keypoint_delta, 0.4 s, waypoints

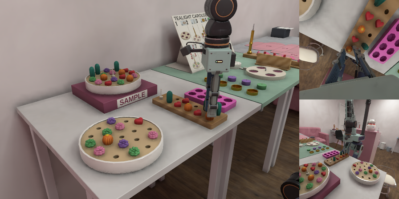R 177 318 638, 0 100 -1, 5 1 100, 31. Camera 377, -1 41 91, 100 2 0

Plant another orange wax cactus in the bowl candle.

R500515500500500500500500500
